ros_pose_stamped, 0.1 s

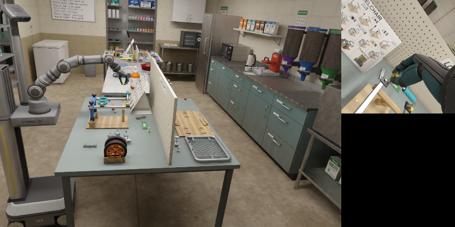R 668 7 290, 0 -1 -100, 100 1 0, 8, tips 13 28 104, 18 48 105, 3 49 105. Base. Camera 467 -1852 831, 28 88 -38, 96 -28 8
pose: {position: {x: 0.6679, y: 0.0068, z: 0.2903}, orientation: {x: 0.704, y: 0.710, z: -0.001, w: 0.003}}
gripper: {position: 0.0077}
thumb: {thumb_x: 0.0129, thumb_y: 0.0283, thumb_z: 0.1044}
index: {index_x: 0.0183, index_y: 0.0480, index_z: 0.1053}
middle: {middle_x: 0.0032, middle_y: 0.0491, middle_z: 0.1047}
base: {forward: 0.0000, left: 0.0000, turn_left: 0.000}

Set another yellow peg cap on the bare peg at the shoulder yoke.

pose: {position: {x: 0.6683, y: 0.0061, z: 0.2900}, orientation: {x: 0.704, y: 0.710, z: -0.001, w: 0.003}}
gripper: {position: 0.0000}
thumb: {thumb_x: 0.0139, thumb_y: 0.0384, thumb_z: 0.1014}
index: {index_x: 0.0174, index_y: 0.0403, index_z: 0.1025}
middle: {middle_x: 0.0035, middle_y: 0.0455, middle_z: 0.1030}
base: {forward: 0.0192, left: 0.0377, turn_left: -0.071}
